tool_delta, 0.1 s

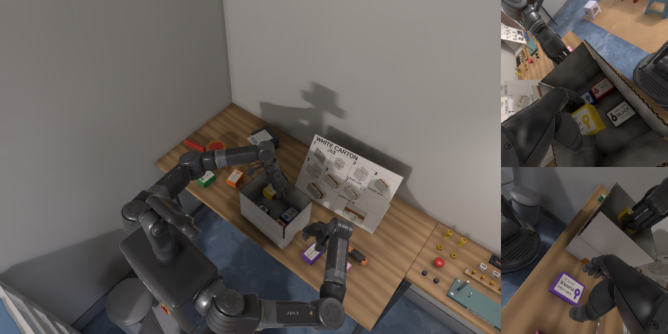R 221 1374 676, 10 99 -10, -70 14 70, 76, tips 15 1 124, 21 92 125, 4 93 125, -13 93 121, -28 94 108. L 49 1305 895, -19 96 19, -67 -26 70, 52, tips 14 -13 124, 21 -79 125, 4 -80 125, -13 -79 122, -28 -76 109. Base. Camera 2273, -3 78 62, 100 3 0

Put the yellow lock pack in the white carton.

R500500501500500500499t500500500i500500500m500500499r500500500l500500500 L494491549500500500485t499483498i500510499m500506499r500503499l500500500 B500500500
